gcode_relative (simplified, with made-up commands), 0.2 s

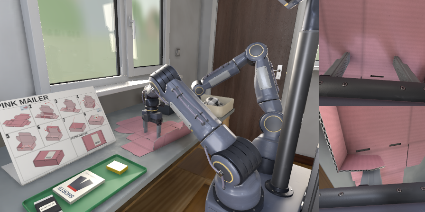R 484 -150 38, 27 -1 -96, 96 0 27, 0. L 570 48 15, 0 0 -100, -100 1 0, 89. Base. Camera -133 734 447, 66 -70 -28, -72 -69 1

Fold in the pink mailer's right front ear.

T1 G91 G1 X4.0 Y24.3 Z0.9 A0.1 B4.8 C0.0 S0.3
T2 G91 G1 X0.0 Y0.0 Z0.0 A0.0 B0.0 C0.0 S90.0
